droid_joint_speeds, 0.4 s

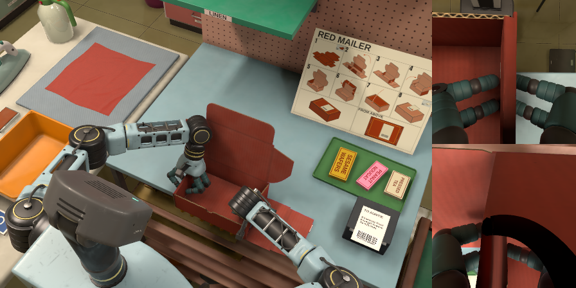R joints 60 38 -83 109 42 -78 -20, 489 -103 825, 40 2 -92, -6 100 0, 0, tips 19 -6 108, 19 9 109, -19 8 108, -19 -8 108. L joints 74 22 -89 68 94 -97 -42, 458 119 832, -41 3 -91, -1 100 4, 11, tips 19 14 109, 19 -13 109, -19 -14 109, -19 13 109. Torso joints 679. Base. Camera -117 -341 2011, 52 31 -79, 48 -88 -3

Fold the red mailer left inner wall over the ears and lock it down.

[-0.03, 0.03, -0.01, 0.01, -0.05, 0.04, 0.01, 1.00, 0.000, 0.000, 0.000, 0.000, 0.000, 0.000, 0.000, 0.000, 0.000, 0.000, 0.000, 0.000, 0.00, 0.00, 0.00, 0.00, 0.00, 0.01, 0.00, 0.91, 0.000, 0.000, 0.000, 0.000, 0.000, 0.000, 0.000, 0.000, 0.000, 0.000, 0.000, 0.000, 0.000, 0.000, 0.000, 0.000]
